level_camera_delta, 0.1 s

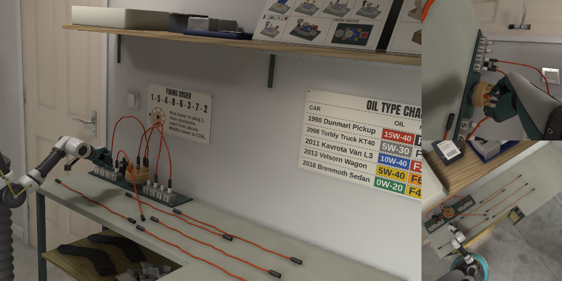R -410 671 2018, 75 61 24, -25 -7 97, 15, tips 15 26 124, 15 68 126, 6 43 74, -10 40 66, -21 39 60. Base. Camera 1595, 2 25 97, 100 -6 0

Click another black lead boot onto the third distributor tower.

R519503471499521501501t500500501i500500500m500501500r500500499l500500500 B500500500
